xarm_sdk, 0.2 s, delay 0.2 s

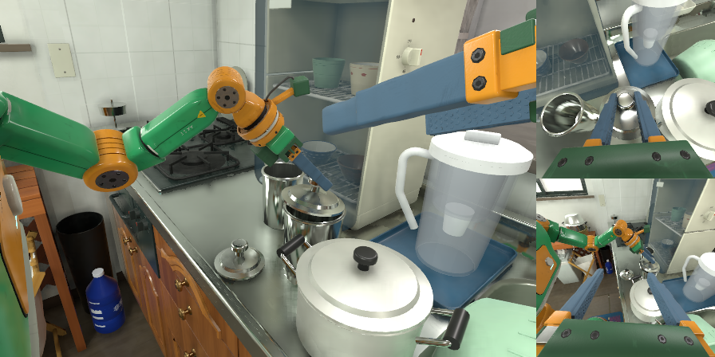R 357 -136 1210, 17 90 -40, 97 -23 -10, 80. L 547 108 1023, 69 -19 -70, -26 -97 1, 30. Camera 159 -257 1265, 55 72 -42, 80 -59 2
right.set_servo_cartesian([357.1, -135.9, 1210.0, -165.6, -65.4, 63.4])
right.set_gripper_position(850)
left.set_servo_cartesian([547.2, 107.8, 1022.6, 179.5, -45.3, -14.6])
left.set_gripper_position(320)

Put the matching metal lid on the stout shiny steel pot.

right.set_servo_cartesian([356.1, -134.5, 1210.5, -165.9, -65.4, 63.7])
left.set_servo_cartesian([554.4, 106.7, 1012.1, 179.3, -48.6, -14.2])
left.set_gripper_position(0)
